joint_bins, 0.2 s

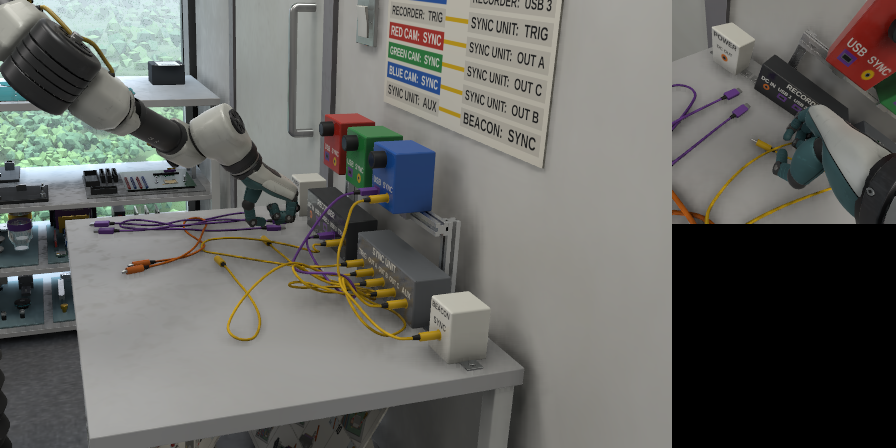R joints -26 57 88 24 -34 67, 337 -587 40, 9 11 -99, 74 -68 0, 6, tips 18 32 107, 18 63 108, 6 43 74, -10 40 66, -21 39 59. Torso joints 440. Base. Camera -856 -1208 494, 88 36 -31, 39 -92 3

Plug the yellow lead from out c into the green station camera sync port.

116 117 118 77 156 165 16 128 128 128 128 128 128 128 128 128 128 128 128 128 128 128 128 128 128 128
